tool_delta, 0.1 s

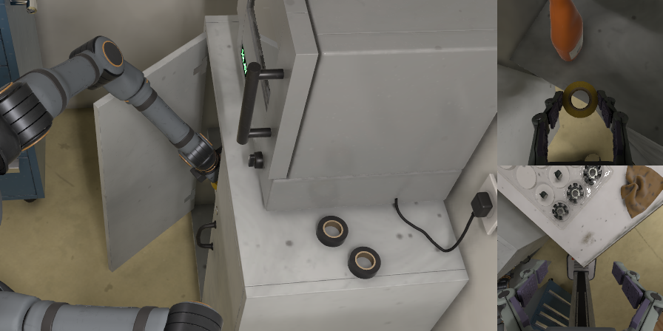R 23 1097 357, 0 100 0, -60 0 -80, 106. L 109 1650 1110, 35 90 28, 62 1 -79, 59. Camera 2231, 9 82 57, 99 -11 0

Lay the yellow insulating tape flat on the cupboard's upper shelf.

R500500500 L521506535499502501491
